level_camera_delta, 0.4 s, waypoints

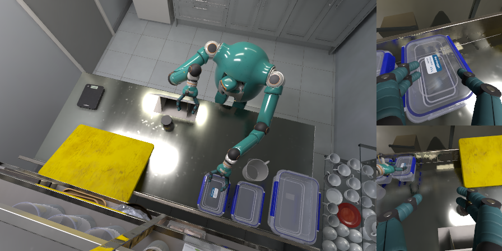R -49 1027 488, -23 67 -71, -95 0 31, 68, tips 0 -43 145, 12 42 147, -12 42 146. L 129 1252 77, -42 60 -68, -81 9 58, 74, tips 0 45 146, 12 -47 146, -12 -45 147. Base. Camera 2246, -3 93 35, 100 4 0

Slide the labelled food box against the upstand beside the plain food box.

R500501500500500500499t500500500i500500500m500500500 L541435566504503500504t500503500i500500500m500499499 B500500500
